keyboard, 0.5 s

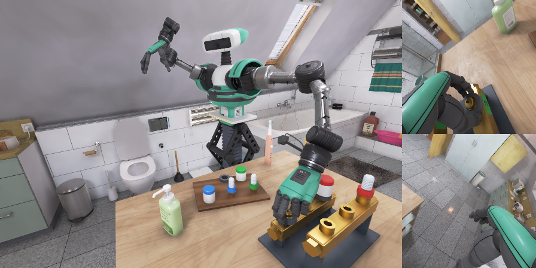R -213 -3 949, 0 100 0, -89 0 -46, 96, tips 15 -12 123, 21 106 124, 4 106 125, -13 107 122, -28 104 102. L 210 389 399, 0 100 -1, 83 1 56, 39, tips 18 -19 125, 24 -74 125, 6 -73 125, -10 -43 56, -22 -41 51. Base. Camera 1393, -2 34 94, 100 7 0

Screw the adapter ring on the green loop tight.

L> r1 e10 x18
